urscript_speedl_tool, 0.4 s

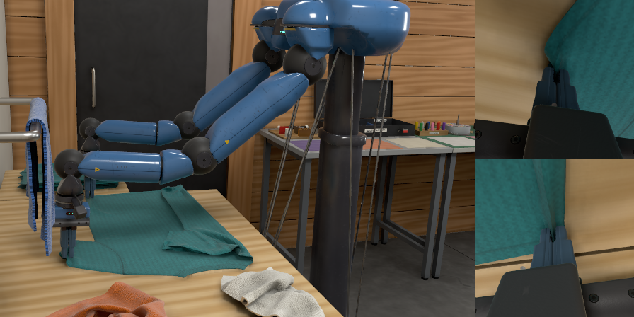R -481 566 1769, -4 100 -2, -93 -4 -38, 5. L -401 556 1264, -6 100 -2, 92 6 38, 5. Base. Camera 1384, 1 23 97, 100 -4 0

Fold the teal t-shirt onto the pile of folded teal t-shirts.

speedl(in_tool([0.001, -0.027, -0.037, -0.23, -0.01, 0.00]), a=5) # right
rq_move(255) # right
speedl(in_tool([0.000, 0.071, -0.089, 0.32, 0.01, -0.02]), a=5) # left
rq_move(237) # left
set_base([0.000, 0.000, 0.000])
